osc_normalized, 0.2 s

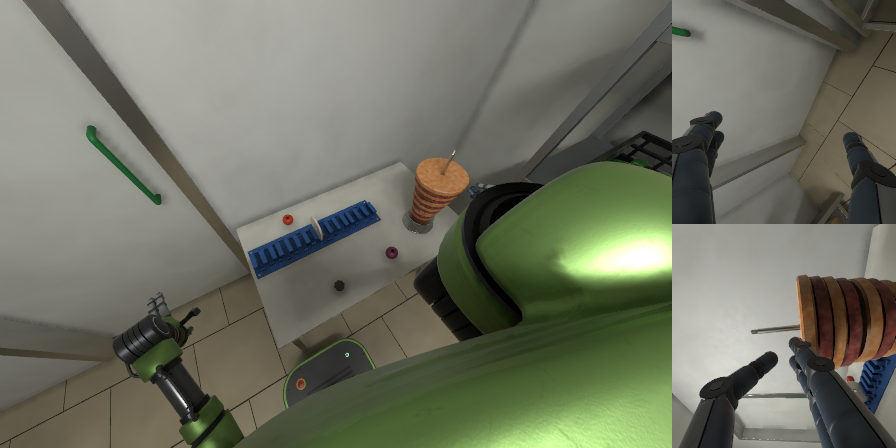R 332 -729 341, 98 18 10, 9 6 -99, 12, tips 0 -15 146, 12 14 157, -12 13 156. L 478 334 183, 74 22 -64, -61 -17 -77, 126, tips 0 75 145, 12 -74 147, -12 -74 147. Base. Head -29 56. Camera 94 -36 922, 49 -27 -83, -48 -88 0

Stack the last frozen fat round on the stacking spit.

[-0.007, 0.021, -0.002, -0.011, 0.008, 0.000, 0.61, 0.000, -0.065, 0.004, 0.000, 0.000, 0.000, 0.000, 0.000, 0.000, 0.000, 0.000, 0.000, 0.000, 0.000, 0.000, -1.00, 0.000, 0.000, 0.000, 0.000, 0.000, 0.000, 0.000, 0.000, 0.000, 0.000, 0.000, 0.000, 0.000, 0.000]
